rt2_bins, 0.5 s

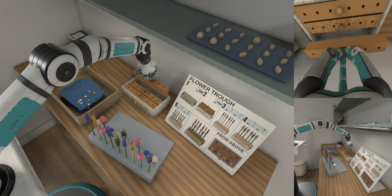R 840 112 160, 29 0 -96, 81 54 25, 11, tips 0 -7 146, 10 -2 146, 11 13 146, -10 13 146, -9 -1 147. Base. Camera 294 -403 847, 47 46 -76, 72 -70 2

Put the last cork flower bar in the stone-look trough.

0 128 128 118 128 128 128 255 128 128 128 128 128 128 127 128 129 128 128 128 129 128 127 128 128 128
